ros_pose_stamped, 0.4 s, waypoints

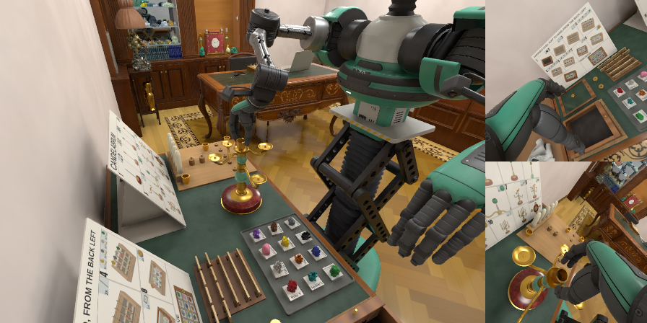R 469 -57 248, 0 0 -100, 12 -99 0, 43, tips 14 18 125, 24 75 125, 7 76 125, -10 41 62, -22 40 56. L 395 430 315, 0 1 -100, -100 0 0, 96, tips 15 12 123, 21 -106 124, 4 -106 125, -13 -107 122, -28 -104 102. Base. Camera 734 544 579, -34 -77 -53, -91 41 0
right_pose: {position: {x: 0.4695, y: -0.0570, z: 0.2481}, orientation: {x: 0.998, y: 0.060, z: 0.000, w: 0.002}}
right_gripper: {position: 0.0426}
right_thumb: {thumb_x: 0.0139, thumb_y: 0.0180, thumb_z: 0.1247}
right_index: {index_x: 0.0243, index_y: 0.0753, index_z: 0.1255}
right_middle: {middle_x: 0.0065, middle_y: 0.0760, middle_z: 0.1254}
right_ring: {ring_x: -0.0098, ring_y: 0.0410, ring_z: 0.0615}
right_little: {little_x: -0.0217, little_y: 0.0398, little_z: 0.0557}
left_pose: {position: {x: 0.3952, y: 0.4297, z: 0.3149}, orientation: {x: -0.706, y: 0.708, z: 0.003, w: 0.002}}
left_gripper: {position: 0.0960}
left_thumb: {thumb_x: 0.0151, thumb_y: 0.0120, thumb_z: 0.1231}
left_index: {index_x: 0.0211, index_y: -0.1057, index_z: 0.1242}
left_middle: {middle_x: 0.0040, middle_y: -0.1062, middle_z: 0.1253}
left_ring: {ring_x: -0.0125, ring_y: -0.1069, ring_z: 0.1215}
left_little: {little_x: -0.0281, little_y: -0.1044, little_z: 0.1022}
base: {forward: 0.0000, left: 0.0000, turn_left: 0.000}

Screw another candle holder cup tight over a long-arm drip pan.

right_pose: {position: {x: 0.4664, y: -0.0680, z: 0.2582}, orientation: {x: 0.957, y: 0.290, z: -0.002, w: 0.003}}
right_gripper: {position: 0.0429}
right_thumb: {thumb_x: 0.0136, thumb_y: 0.0179, thumb_z: 0.1243}
right_index: {index_x: 0.0244, index_y: 0.0757, index_z: 0.1252}
right_middle: {middle_x: 0.0065, middle_y: 0.0759, middle_z: 0.1256}
right_ring: {ring_x: -0.0098, ring_y: 0.0407, ring_z: 0.0651}
right_little: {little_x: -0.0218, little_y: 0.0400, little_z: 0.0580}
left_pose: {position: {x: 0.3947, y: 0.4292, z: 0.3152}, orientation: {x: -0.707, y: 0.707, z: 0.001, w: -0.001}}
base: {forward: 0.0001, left: 0.0000, turn_left: 0.000}
